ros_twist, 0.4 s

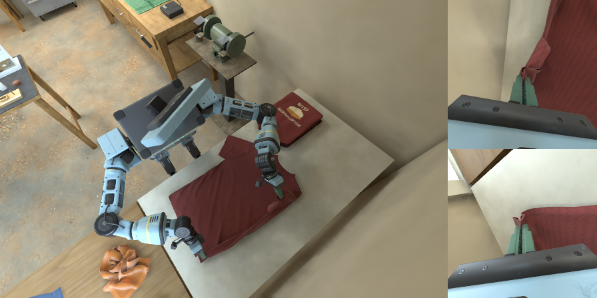R 659 -191 57, 60 -3 -80, -80 3 -60, 4. L 668 273 128, 69 -3 -72, -72 2 -69, 4. Base. Camera 812 -76 1215, -42 23 -88, 58 81 -7

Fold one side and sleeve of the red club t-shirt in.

right_twist: {linear: {x: -0.035, y: 0.001, z: -0.006}, angular: {x: 0.00, y: -0.07, z: 0.00}}
right_gripper: {position: 0.003}
left_twist: {linear: {x: -0.135, y: 0.001, z: -0.020}, angular: {x: 0.01, y: 0.30, z: -0.06}}
left_gripper: {position: 0.004}
cmd_vel: {linear: {x: 0.000, y: 0.000}, angular: {z: 0.000}}
